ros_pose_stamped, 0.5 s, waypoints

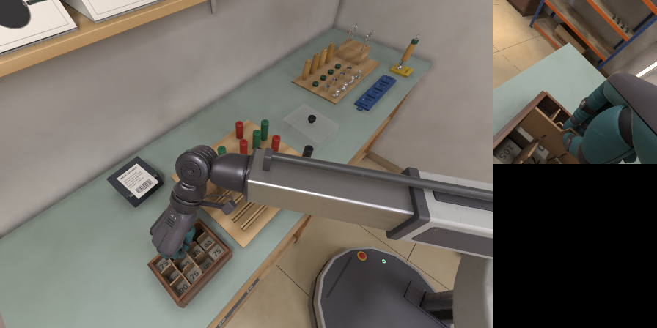R 649 469 986, -1 3 -100, -10 99 3, 0, tips 15 42 121, 21 55 121, 5 53 122, -8 26 70, -16 30 61. Base. Camera 438 480 1538, 39 -43 -81, -74 -67 0
pose: {position: {x: 0.6491, y: 0.4688, z: 0.9864}, orientation: {x: 0.050, y: -0.999, z: -0.015, w: 0.004}}
gripper: {position: 0.0000}
thumb: {thumb_x: 0.0146, thumb_y: 0.0422, thumb_z: 0.1207}
index: {index_x: 0.0211, index_y: 0.0552, index_z: 0.1210}
middle: {middle_x: 0.0049, middle_y: 0.0533, middle_z: 0.1219}
ring: {ring_x: -0.0080, ring_y: 0.0263, ring_z: 0.0698}
little: {little_x: -0.0165, little_y: 0.0298, little_z: 0.0613}
base: {forward: 0.0000, left: 0.0000, turn_left: 0.000}

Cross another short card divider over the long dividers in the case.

pose: {position: {x: 0.6489, y: 0.4682, z: 0.9723}, orientation: {x: 0.050, y: -0.999, z: -0.015, w: 0.004}}
thumb: {thumb_x: 0.0199, thumb_y: 0.0697, thumb_z: 0.1046}
index: {index_x: 0.0201, index_y: 0.0408, index_z: 0.1151}
middle: {middle_x: 0.0050, middle_y: 0.0389, middle_z: 0.1144}
ring: {ring_x: -0.0082, ring_y: 0.0264, ring_z: 0.0679}
little: {little_x: -0.0159, little_y: 0.0300, little_z: 0.0622}
base: {forward: 0.0001, left: -0.0001, turn_left: 0.000}
